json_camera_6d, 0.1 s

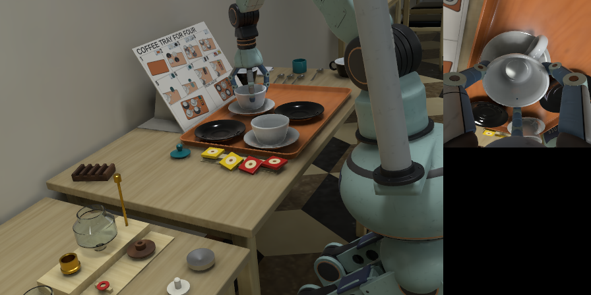R 97 -180 1513, 12 90 42, 86 12 -50, 91, tips 0 -56 147, 43 26 147, -46 27 147. Base. Camera 1305, -11 -90 -41
{"arm": {"position": [0.097, -0.180, 1.513], "rotation": [0.496, -0.415, 0.762, 0.860, 0.117, -0.496], "gripper": 0.091, "thumb": [0.000, -0.056, 0.147], "index": [0.043, 0.026, 0.147], "middle": [-0.046, 0.027, 0.147]}, "base": [0.000, 0.000, 0.000]}

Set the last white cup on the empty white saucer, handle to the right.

{"arm": {"position": [0.097, -0.177, 1.514], "rotation": [0.504, -0.414, 0.758, 0.857, 0.129, -0.499], "gripper": 0.076, "thumb": [0.000, -0.045, 0.147], "index": [0.026, 0.016, 0.145], "middle": [-0.028, 0.017, 0.145]}, "base": [0.000, 0.000, 0.000]}
